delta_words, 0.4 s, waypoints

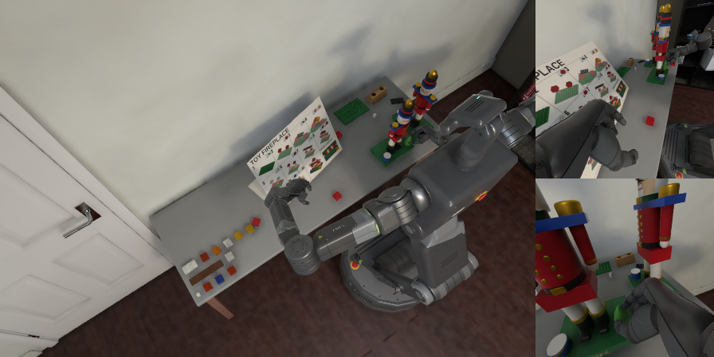R 534 1610 997, -72 70 2, 0 -3 100, 10, tips 15 29 124, 15 62 125, 7 45 63, -10 43 56, -22 42 51. L 44 1500 676, 47 88 -9, -20 0 -98, 31, tips 15 -15 125, 15 -78 126, 6 -44 74, -10 -40 66, -21 -40 59. Base. Camera 1684, -7 89 45, 100 8 0

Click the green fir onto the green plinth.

R down 11 near 1 tipaway 0 close 10t501512497i502488496m500500500r500500500l500500500 L right 0 tipaway 0 close 1t500500500i500500500m500500500l500500500 B500500500
